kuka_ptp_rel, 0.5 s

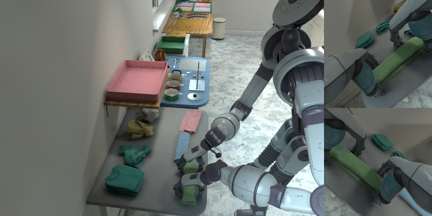R joints 32 7 -64 105 -13 -85 54, 474 204 762, 2 -1 -100, 98 19 2, 74, tips 21 11 153, 30 106 154, 6 106 154. L joints -3 62 -18 120 23 -44 39, 469 365 761, 2 1 -100, -99 16 -2, 75, tips 21 -10 153, 30 -105 154, 6 -106 154. Torso joints 535. Base. Camera 456 1285 1892, 13 -82 -56, -99 -15 -1

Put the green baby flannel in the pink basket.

R: GRIP(53.7)
R: SET_thumb({thumb_x 0.1, thumb_y 12.3, thumb_z 0.0})
R: SET_index({index_x 0.0, index_y -11.1, index_z 0.0})
R: SET_middle({middle_x 0.0, middle_y -10.5, middle_z 0.0})
L: PTP_REL {A1 0.12, A2 -0.05, A3 -0.08, A4 -0.07, A5 0.04, A6 -0.03, A7 -0.06}
L: GRIP(52.8)
L: SET_thumb({thumb_x -0.1, thumb_y -12.8, thumb_z 0.1})
L: SET_index({index_x 0.0, index_y 10.9, index_z 0.0})
L: SET_middle({middle_x -0.1, middle_y 10.0, middle_z 0.0})
